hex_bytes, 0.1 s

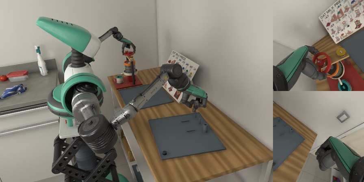R 194 493 780, 0 100 -1, 96 1 26, 0, tips 21 44 80, 17 48 124, 6 44 74, -10 40 66, -23 39 60. L -113 547 1842, -1 100 -1, -95 -1 -33, 80, tips 17 -1 125, 24 -96 125, 6 -95 125, -10 -43 56, -22 -42 51. Base. Camera 816, -4 44 90, 100 8 0

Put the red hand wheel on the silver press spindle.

800800800800800800FFF80080080080080080080080080080080080080080080080080080080080080027D8008177FE8027EF8008027EA800800800800800800800800800800
